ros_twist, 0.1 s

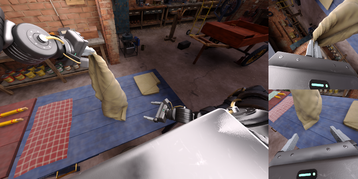R 335 -223 988, 65 53 -54, 63 -78 0, 110. L 553 14 1340, 69 -52 -51, 1 71 -71, 3. Base. Camera 121 -28 1546, 58 -23 -78, -37 -93 0

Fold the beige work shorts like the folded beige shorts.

right_twist: {linear: {x: 0.000, y: 0.000, z: 0.000}, angular: {x: 0.00, y: 0.00, z: 0.00}}
right_gripper: {position: 0.110}
left_twist: {linear: {x: 0.010, y: 0.004, z: 0.022}, angular: {x: -0.02, y: -0.05, z: 0.18}}
left_gripper: {position: 0.002}
cmd_vel: {linear: {x: 0.000, y: 0.000}, angular: {z: 0.00}}
